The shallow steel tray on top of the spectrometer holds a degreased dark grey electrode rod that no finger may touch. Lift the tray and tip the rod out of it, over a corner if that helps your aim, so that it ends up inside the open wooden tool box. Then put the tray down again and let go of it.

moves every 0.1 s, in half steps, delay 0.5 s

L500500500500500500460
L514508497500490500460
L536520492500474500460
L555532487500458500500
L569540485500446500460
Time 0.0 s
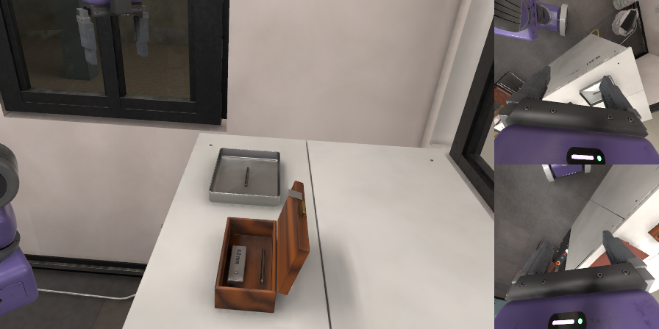C530 R419568328500600500576500565094e357545349 L441558450500600500576500565094e376530428

L577548482500434500460
L581552482500426500473
L579554482500422498500
L575554484500420498500
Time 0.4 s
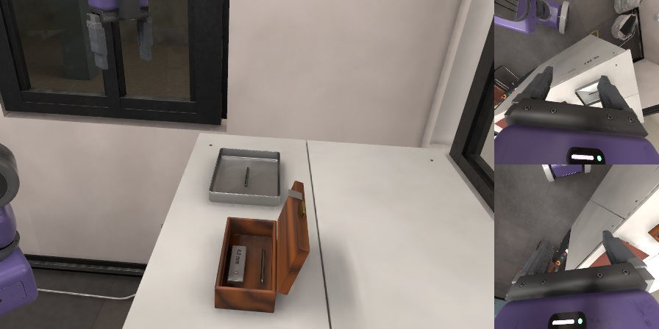C530 R419568328500600500576500565094e357545349 L446561449500600500567500575078e379530428

L569554485500418498500
L563554485500416500500
L557552487500414500500
L552552490500414498500
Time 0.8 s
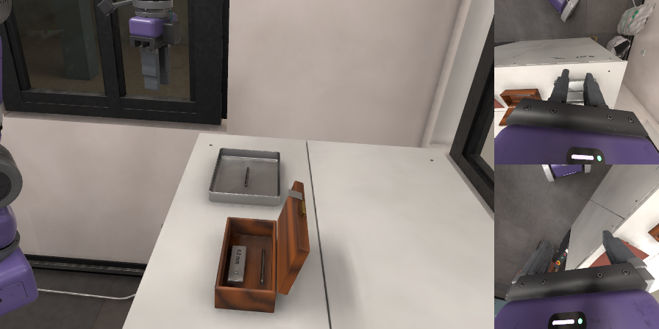C530 R419568328500600500576500565094e357545349 L462571445499600500523500597030e390531431

L542550490500414498500
L534550490500414498500
L526546493500416498500
L518542497500422500500
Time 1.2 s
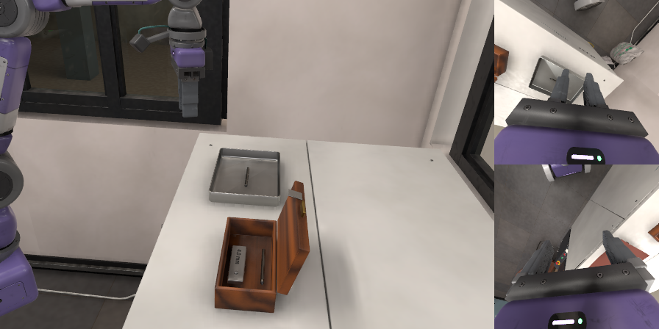C530 R419568328500600500576500565094e357545349 L477583442499600500463499593030e402534437

L512536499500432500500
L506528500500444500500
L502520498500464498500
L500514498500484498500
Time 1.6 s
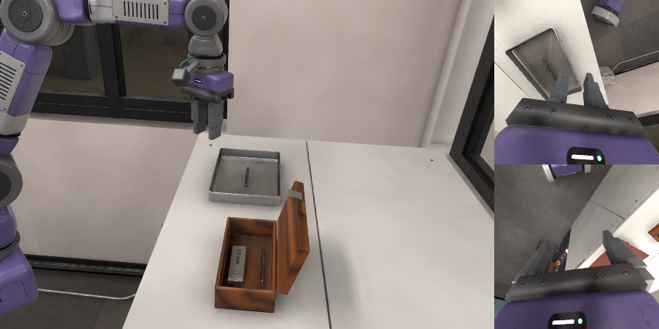C530 R419568328500600500576500565094e357545349 L486594440500600500416500554030e410539442

hold
hold
L500504502
L504522502
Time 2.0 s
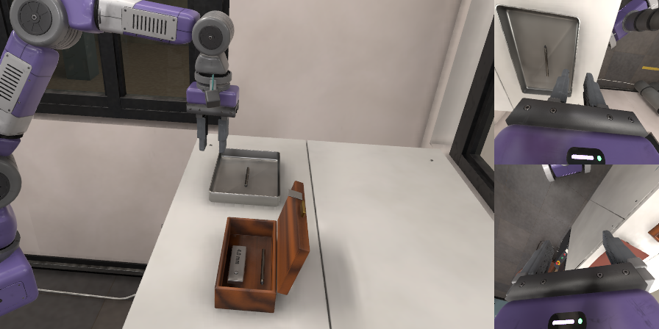C530 R419568328500600500576500565094e357545349 L488601440500600500401500510030e413540444

L506542502500498500500e513510515
L506550500500496500500e513512515
L504544502e508508510
L502534498e506504504
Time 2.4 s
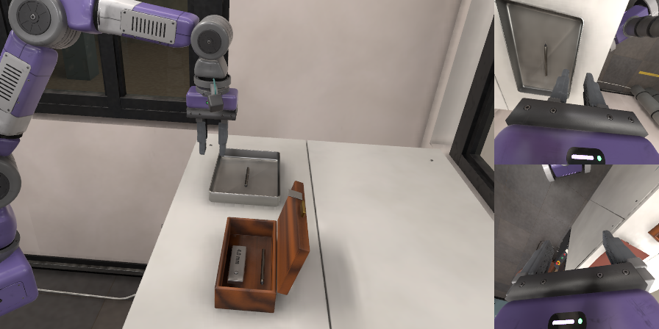C530 R419568328500600500576500565094e357545349 L488602440500600500400500506030e413540444

L500522500
L500512500
hold
hold
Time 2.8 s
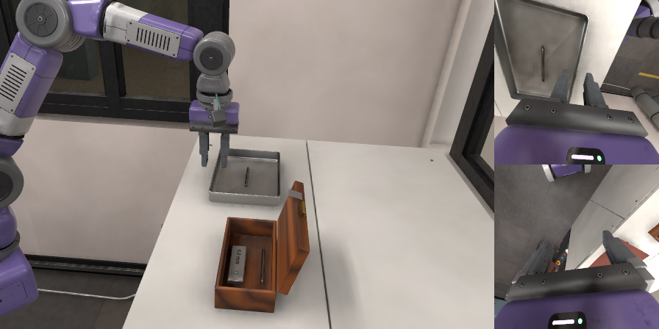C530 R419568328500600500576500565094e357545349 L489611440500600500400500505030e415542446

hold
L500506500500500500470
L500510500
L500508500
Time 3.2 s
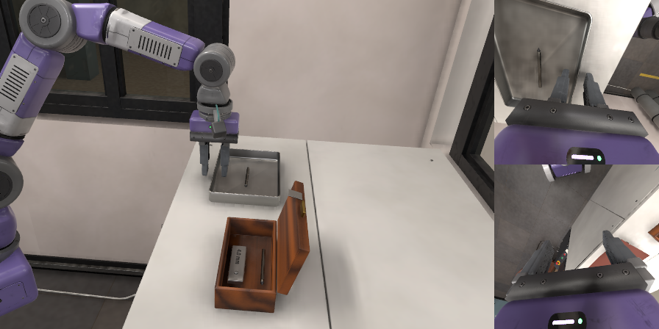C530 R419568328500600500576500565094e357545349 L489615440500600500400500505030e415543447

L500504500
hold
hold
hold
hold
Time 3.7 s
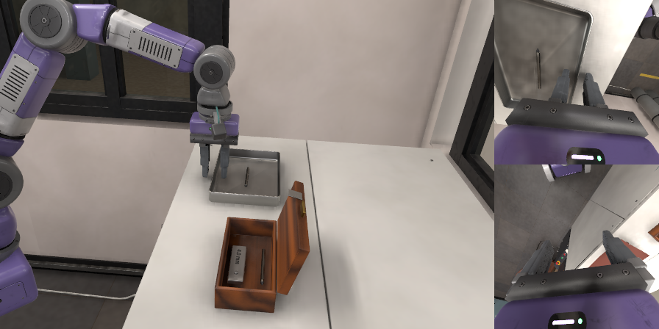C530 R419568328500600500576500565094e357545349 L489616440500600500400500505022e416543447

L498494500500500502500
L498488500
L500476500500500502500
L500466500500500502500
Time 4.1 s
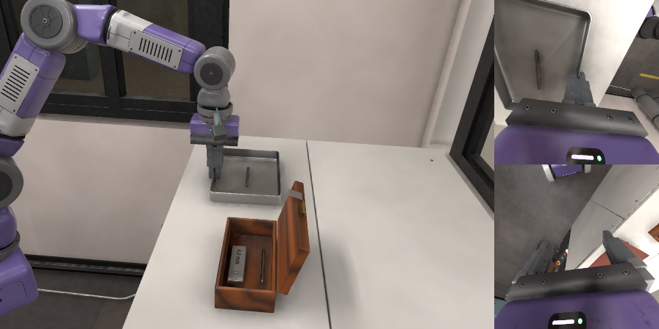C530 R419568328500600500576500565094e357545349 L489617440500600500400500505002e416543447

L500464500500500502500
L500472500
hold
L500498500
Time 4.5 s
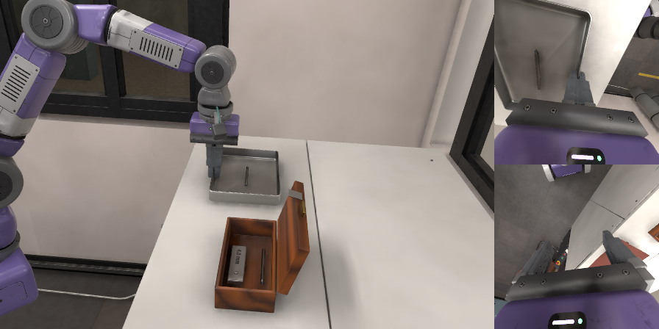C530 R419568328500600500576500565094e357545349 L489616440499600500400499505002e416543447

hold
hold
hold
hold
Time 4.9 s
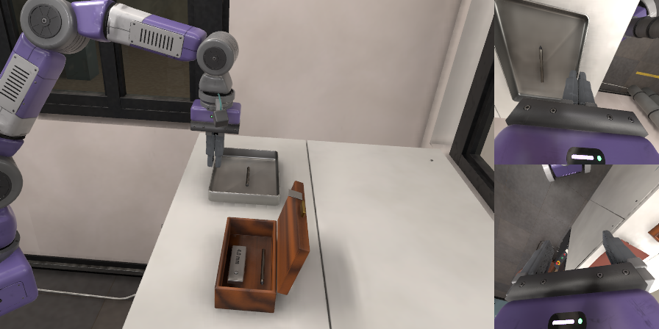C530 R419568328500600500576500565094e357545349 L489609440497600500400497505001e416543446

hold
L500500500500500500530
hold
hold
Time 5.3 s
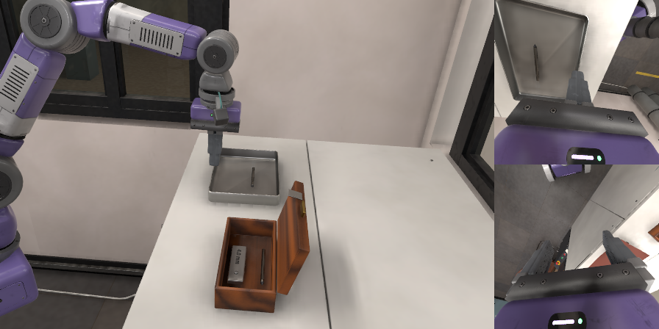C530 R419568328500600500576500565094e357545349 L489609440497600500400497505000e416543446

hold
hold
hold
L500504500
L498518502500498496500
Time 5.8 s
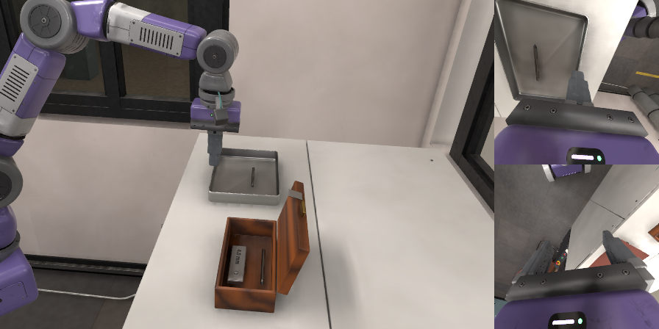C530 R419568328500600500576500565094e357545349 L489609440497600500400497505005e416543446

L496530502500498494500
L496530502
L498520500
L500510500
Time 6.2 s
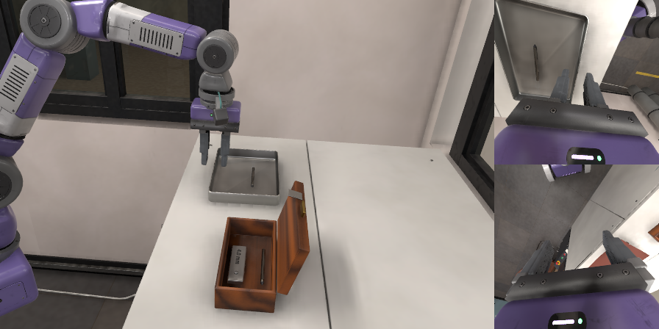C530 R419568328500600500576500565094e357545349 L489609440497600500400497505030e416543446

hold
hold
L500506500500500500470
L500512500
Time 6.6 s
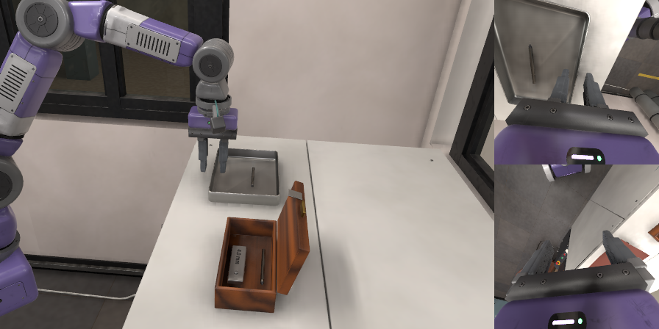C530 R419568328500600500576500565094e357545349 L488614440500600500400500504030e415542446

L500510500
hold
hold
hold
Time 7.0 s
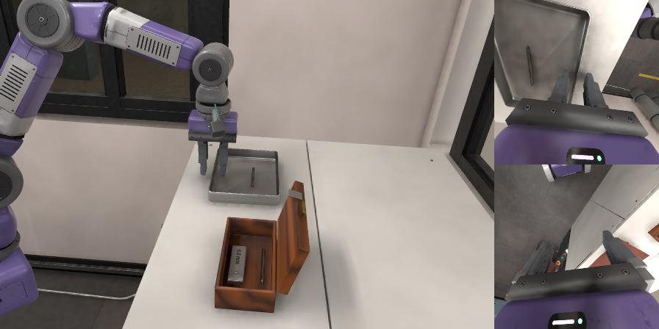C530 R419568328500600500576500565094e357545349 L488615440500600500400500504030e415542446

L500500500
hold
hold
L500494500
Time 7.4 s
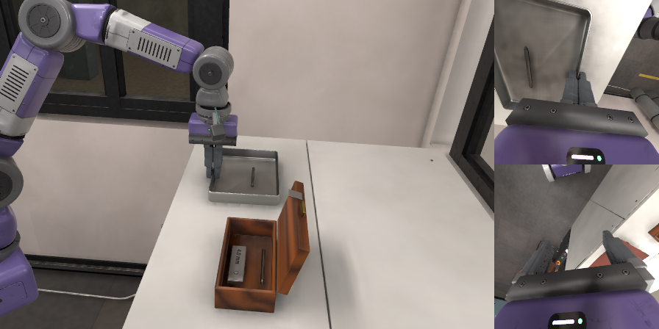C530 R419568328500600500576500565094e357545349 L488617440500600500400500504003e415542446

L500486500
L500474500500500502500
L500466500500500502500
L500466500500500502500
L500472500500500502500
L500484498
hold
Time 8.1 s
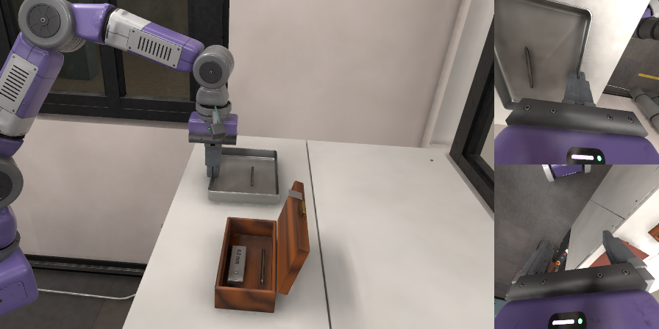C530 R419568328500600500576500565094e357545349 L488616440499600500400499504002e415542446

L500498500
hold
L500496500500502498500
L500490494500516498500
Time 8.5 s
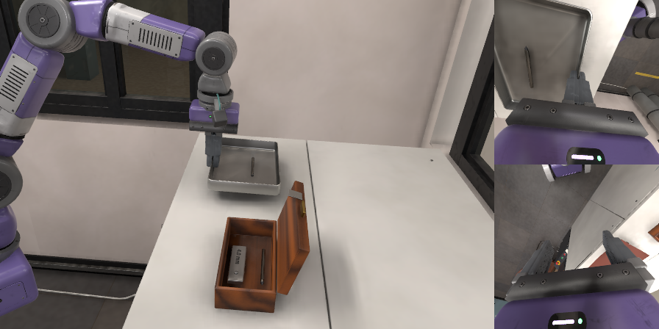C530 R419568328500600500576500565094e357545349 L488609440497600500400497504002e415542446

L497480488500530500500
L497470480500544500500
L495464476502556502500
L495460472502566504500
L495460470504570506500
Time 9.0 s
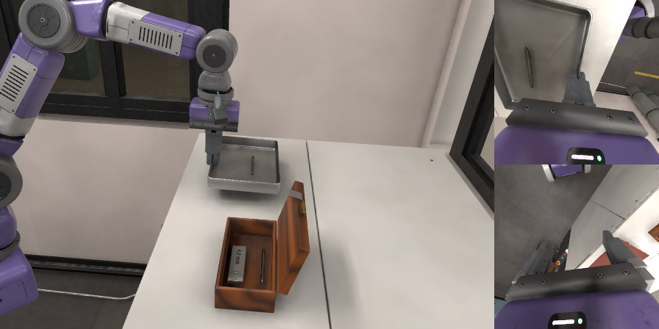C530 R419568328500600500576500565094e357545349 L488608440497600500400497504002e415542446

L497462470506572508500
L496466468508572508500e522512501
L498468466512572507500e526514499
L502470468516572507500e528514491
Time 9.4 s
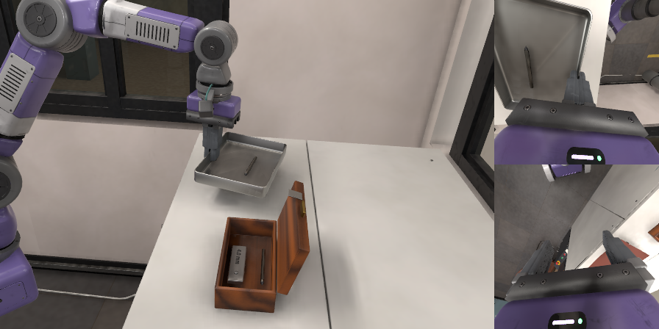C530 R419568328500600500576500565094e357545349 L487603437496600502406496535002e415542445

L506470462518572507500e529514483
L510472459520570505500e527512479
L514472457524568503500
L518470455528568499500
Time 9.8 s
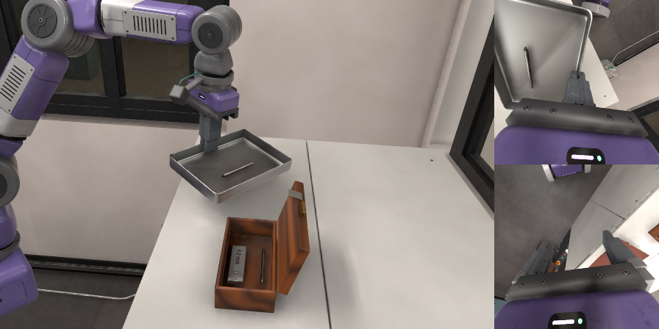C530 R419568328500600500576500565094e357545349 L486595430493599509438488577002e418543444

L524470453528568495500
L528472451528566493500
L531472446529564489500
L533472442529564483500
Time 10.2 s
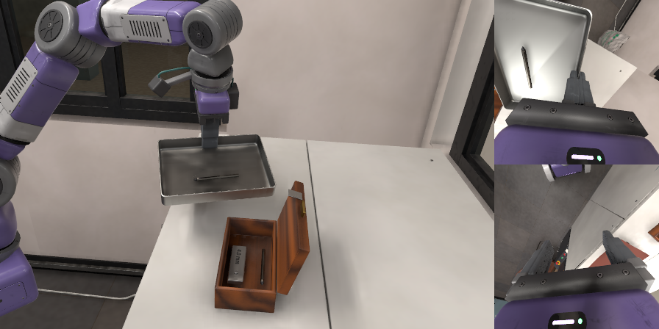C530 R419568328500600500576500565094e357545349 L488589422497596526486473595002e424546441

L537472438527564479500
L537472438525562475500e490490498
L539472434523562471500
L541474434521562469500
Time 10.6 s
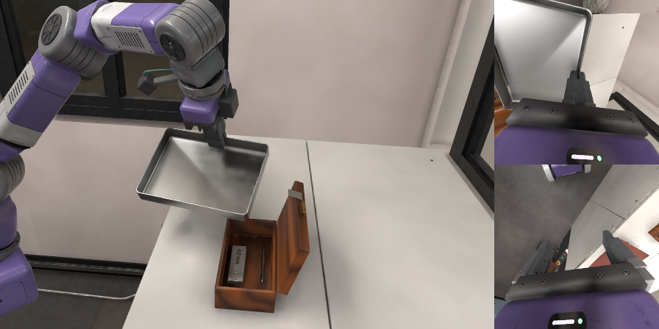C530 R419568328500600500576500565094e357545349 L493583413517588544531453583002e427547435

L541476430516562467500
L539478428512560465500
L533482432508556466500
L529484439504550468500
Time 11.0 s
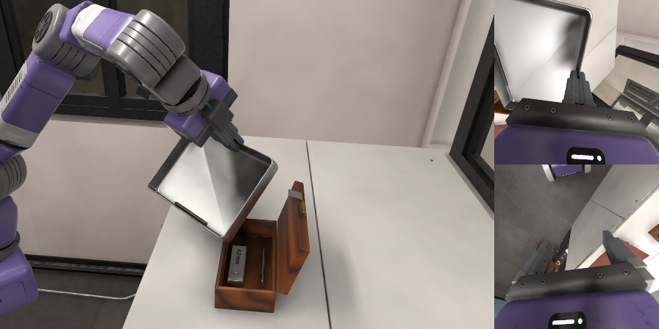C530 R419568328500600500576500565094e357545349 L501577400551573545554432549002e426546432

L524488451503540472500
L518492461501532480500
L509496480500518490500
L504496494498506496500
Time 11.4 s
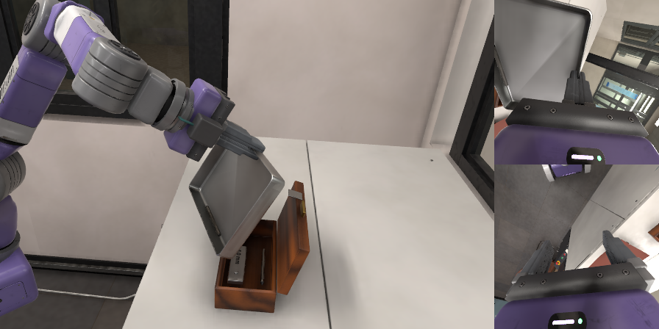C530 R419568328500600500576500565094e357545349 L509572385583551523549414514002e421542434

L500498502
L500500502
hold
L496500500500500492500
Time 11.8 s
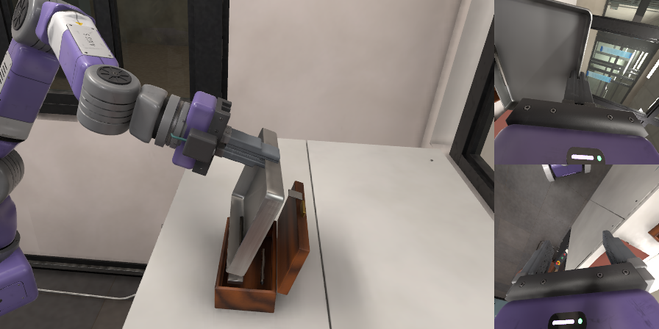C530 R419568328500600500576500565094e357545349 L515570373595532497532405498002e416540436

L492500502499500482500
L486502503499500474500
L484502503497500470500
L480502501496500468500
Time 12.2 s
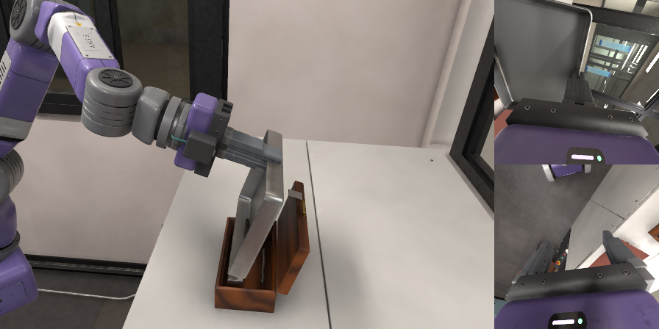C530 R419568328500600500576500565094e357545349 L515569372595530494530405498002e416540436

L476504501498500466500e524516507
L474504501498500464500e534522506
L472504503496500464500
L470504501496500466500
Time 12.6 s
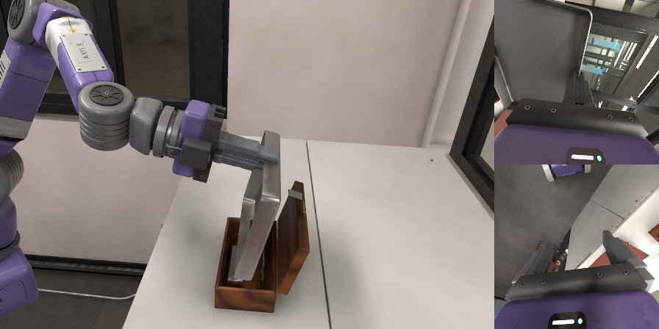C530 R419568328500600500576500565094e357545349 L514570373598519493519402498002e415540436

L470506501498500468500
L474506501499500470500
L476506501499500474500e531520484
L480506499499500480500e506498466
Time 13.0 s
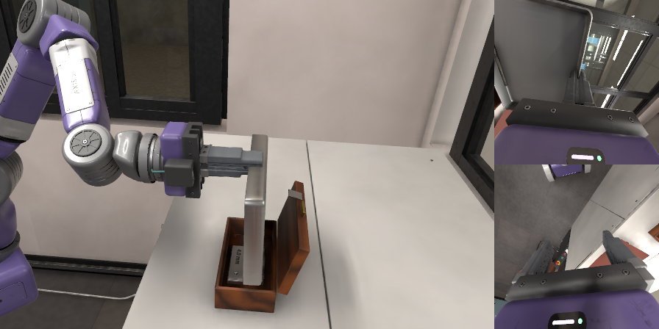C530 R419568328500600500576500565094e357545349 L509571373600494493494400500002e419542437

L482506499499500484500e486482449
L482504501497500484500e479480443
L482506503497498484500e483484441
L484504505499498484500e483488443
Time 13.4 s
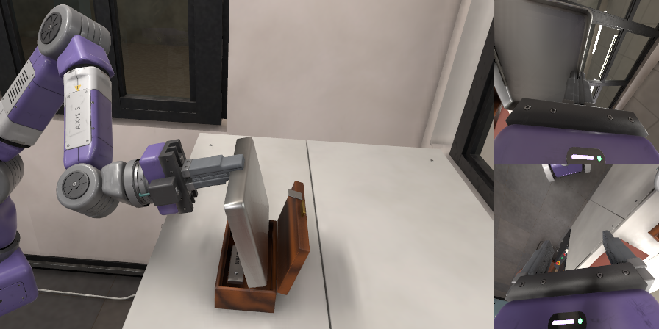C530 R419568328500600500576500565094e357545349 L503572373595471493471404502002e428548437

L490500502e488492463
L496496502500500496500e493496488
hold
L500500502
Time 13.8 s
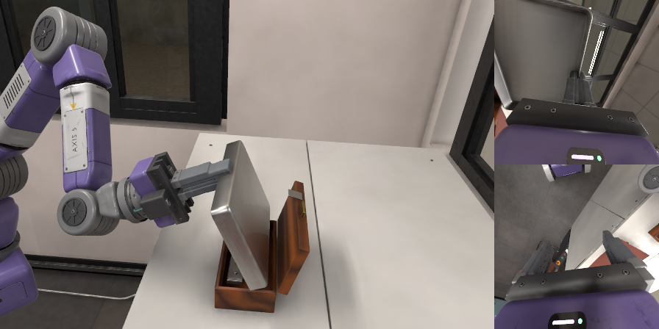C530 R419568328500600500576500565094e357545349 L498574373591458493458409503002e427546428

L500498502500498502500
L501494514501490512500
L499486528499480522500
L496482542498470534500
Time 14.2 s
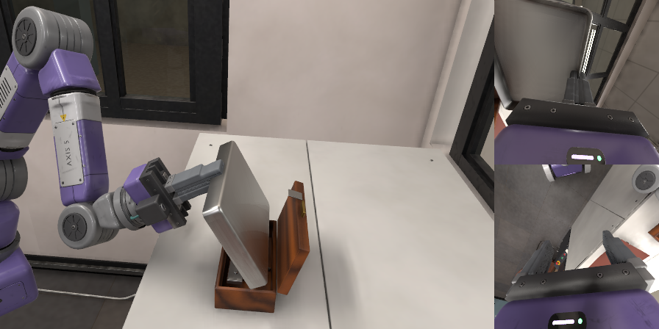C530 R419568328500600500576500565094e357545349 L496574374587452494452412503002e424544420

L495480552496462542500
L493480562492458550500
L489484569487454555500
L485490569479450557500
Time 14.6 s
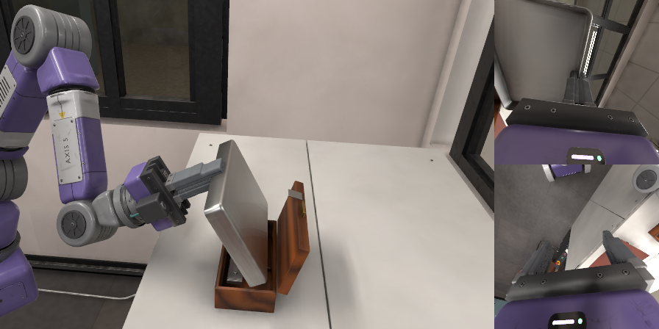C530 R419568328500600500576500565094e357545349 L496574375589455497455411502002e423543421

L483500567475450555500
L483508567468450552500
L481516565466448548500
L479524563462446544500
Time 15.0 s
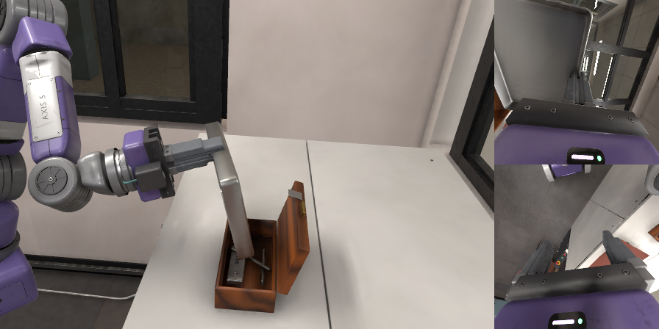C530 R419568328500600500576500565094e357545349 L495570386596484523485401496002e412537429

L479530559458444540500
L479534555456444534500
L480538551455444528500
L482540549453442520500
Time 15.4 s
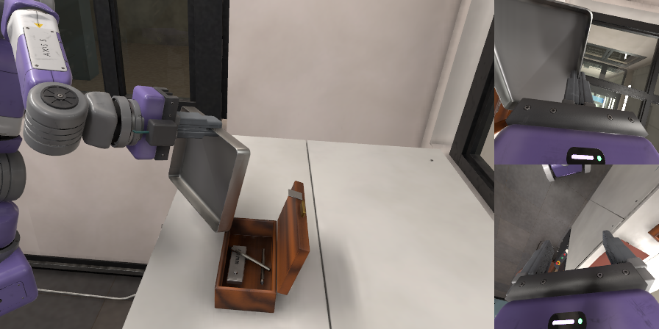C530 R419568328500600500576500565094e357545349 L492569400579529554524404517002e407536431

L484542545453438516500
L486540541454436510500
L490538539458434504500
L496536534462430498500
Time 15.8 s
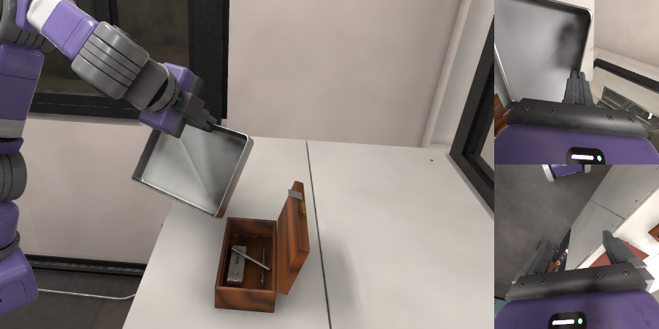C530 R419568328500600500576500565094e357545349 L487575413540566563535425556002e411537430

L500536532466428494500
L501534530472428491500
L503534528475426489500
L507534526481424487500
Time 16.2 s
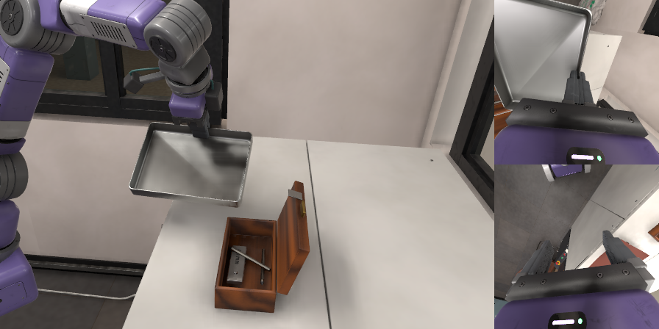C530 R419568328500600500576500565094e357545349 L484584423505589546509454588002e415539431

L511534525485424487500
L511538525489424486500
L513540525491424486500
L513544521493430488500
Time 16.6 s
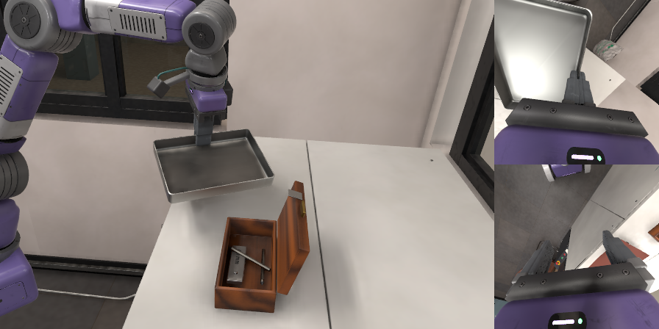C530 R419568328500600500576500565094e357545349 L483592430491598520459478588002e416540435

L511546517496440492500
L509548514500456494500
L506548510500470496500
L502540504500484498500
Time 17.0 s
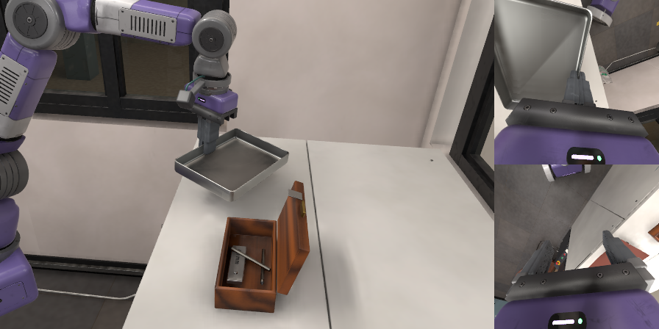C530 R419568328500600500576500565094e357545349 L485600435494600505416492553002e414540438

L500526502500494498500
L500512500
hold
hold
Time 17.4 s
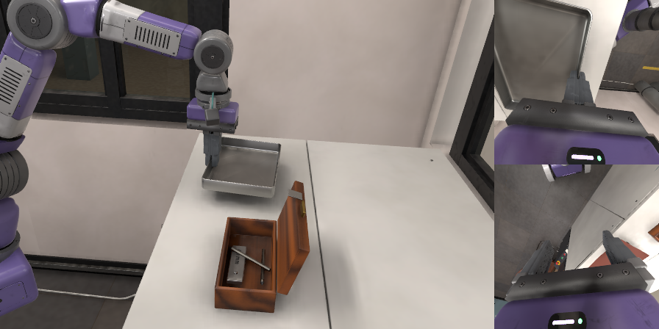C530 R419568328500600500576500565094e357545349 L488610440499600500401499512002e414540439

hold
L500502500500500500540
L500502500500500500540
L500504500500500500540
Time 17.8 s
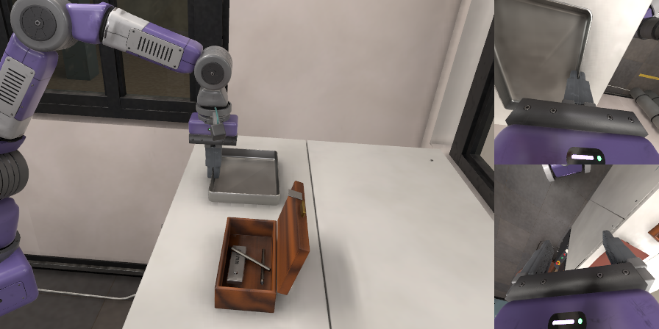C530 R419568328500600500576500565094e357545349 L488617440500600500400500504002e415540439

L500502500500500500540
L500500500500500500540
L500492500500500500540
L500476500500500500540
L500460500500500500540
L498442500500500500540
L492430498500500500540
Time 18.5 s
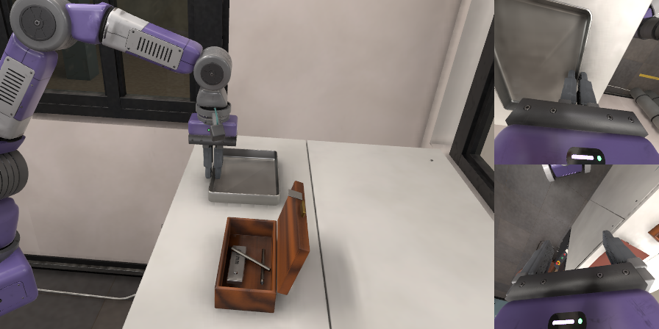C530 R419568328500600500576500565094e357545349 L488617440500600500400500504016e415540439

L476428495500500500530
L460436494
L452454494
L454474494
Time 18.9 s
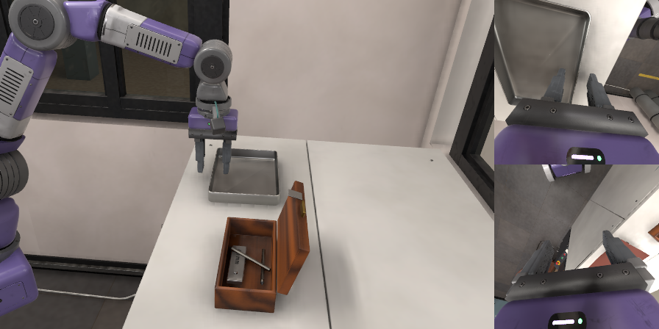C530 R419568328500600500576500565094e357545349 L488612440500600500400500504049e414540439

L470490495
hold
hold
hold
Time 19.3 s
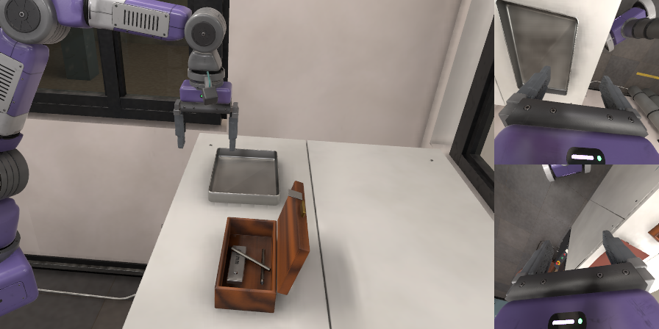C530 R419568328500600500576500565094e357545349 L483598439500600500400500504094e408537441

hold
hold
hold
hold
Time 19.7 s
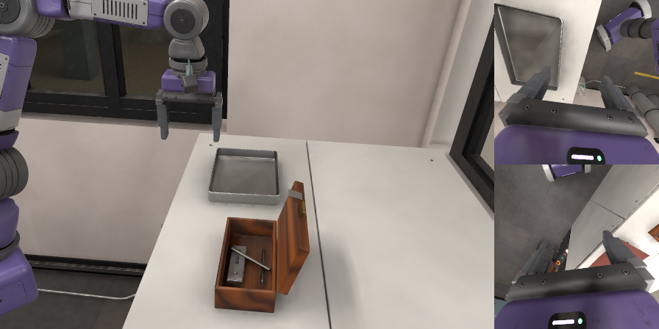C530 R419568328500600500576500565094e357545349 L477594439500600500400500504094e402536443

hold
hold
hold
hold
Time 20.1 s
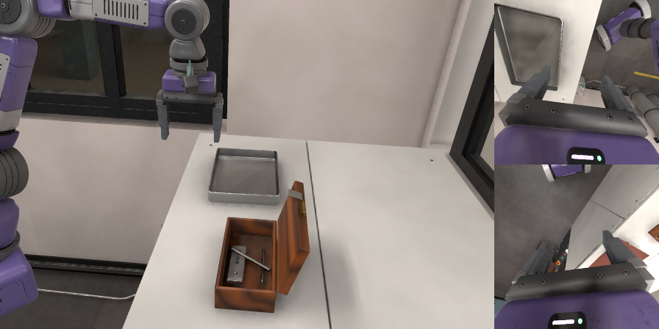C530 R419568328500600500576500565094e357545349 L477594439500600500400500504094e402536443

hold
hold
hold
hold
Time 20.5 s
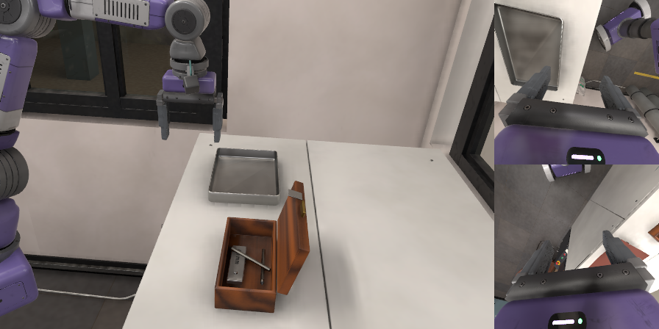C530 R419568328500600500576500565094e357545349 L477594439500600500400500504094e402536443

hold
hold
hold
hold
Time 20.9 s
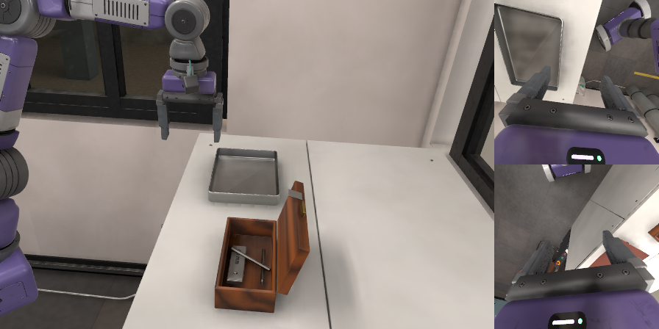C530 R419568328500600500576500565094e357545349 L477594439500600500400500504094e402536443

done
